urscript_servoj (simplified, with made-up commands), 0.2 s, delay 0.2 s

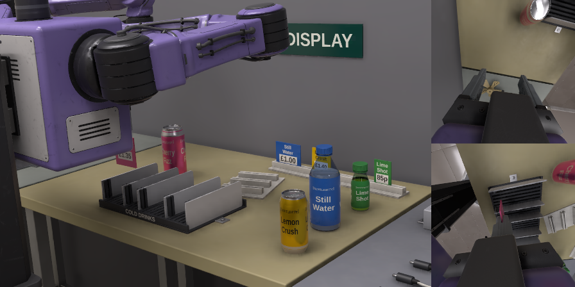R joints 97 14 89 130 -51 -105 56, 242 23 157, 1 -1 -100, 100 5 1, 2. L joints 119 55 71 105 -37 -111 -3, 490 247 243, 1 0 -100, -100 -7 -1, 73. Torso joints 785. Base. Camera -572 -1102 494, 67 70 -25, 71 -70 -6
right: servoj([1.6934, 0.2511, 1.5490, 2.2659, -0.8977, -1.8326, 0.9701])
right: rq_move(250)
left: servoj([2.0837, 0.9670, 1.2382, 1.8244, -0.6490, -1.9419, -0.0554])
left: rq_move(57)
set_torso([0.785])
set_base([0.000, 0.000, 0.0000])

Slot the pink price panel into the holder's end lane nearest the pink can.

right: servoj([1.6432, 0.1684, 1.4973, 2.2580, -0.9978, -1.7830, 1.0155])
right: rq_move(255)
left: servoj([2.0832, 0.9685, 1.2387, 1.8254, -0.6500, -1.9405, -0.0563])
